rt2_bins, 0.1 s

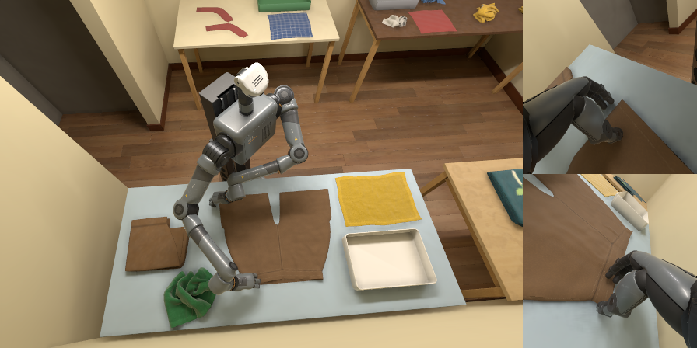R 481 -503 31, 0 1 -100, 70 71 1, 50, tips 17 13 124, 27 80 125, 6 80 125, -16 80 121. L 99 -295 24, 0 0 -100, 84 54 0, 51, tips 17 -13 124, 27 -80 125, 6 -81 125, -16 -81 121. Base. Camera 606 -540 1329, -31 35 -88, 76 65 0

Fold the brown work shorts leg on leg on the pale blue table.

0 128 128 127 128 128 128 122 128 128 128 128 128 128 128 128 128 128 128 128 128 128 127 128 128 128 120 128 128 128 128 128 128 128 128 128 128 128 128 128 128 128
